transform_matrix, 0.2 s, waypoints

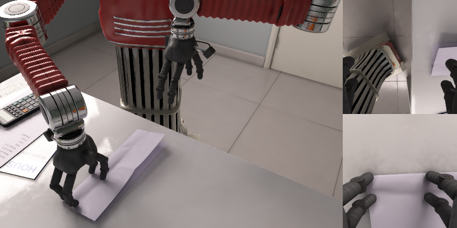R 668 -63 17, 0 0 -100, -89 45 0, 75, tips 18 -46 147, 18 45 146, -18 46 146, -18 -45 146. L 396 147 141, 0 0 -100, 87 -49 0, 126, tips 18 74 146, 18 -74 147, -18 -74 147, -18 74 147. Camera 1118 184 620, -77 -7 -63, -9 100 1
right matrix: -0.454 -0.891 0.003 0.668 -0.891 0.454 0.001 -0.063 -0.002 -0.002 -1.000 0.017; gripper: 0.075; thumb: 0.018 -0.046 0.147; index: 0.018 0.045 0.146; middle: -0.018 0.046 0.146; ring: -0.018 -0.045 0.146
left matrix: 0.494 0.870 0.002 0.396 0.870 -0.494 0.002 0.147 0.003 0.001 -1.000 0.141; gripper: 0.126; thumb: 0.018 0.074 0.146; index: 0.018 -0.074 0.147; middle: -0.018 -0.074 0.147; ring: -0.018 0.074 0.147

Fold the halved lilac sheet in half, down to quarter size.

right matrix: -0.454 -0.891 0.005 0.665 -0.891 0.454 0.002 -0.071 -0.004 -0.004 -1.000 0.036; index: 0.018 0.046 0.147; middle: -0.018 0.045 0.146; ring: -0.018 -0.046 0.146
left thumb: 0.018 0.073 0.146
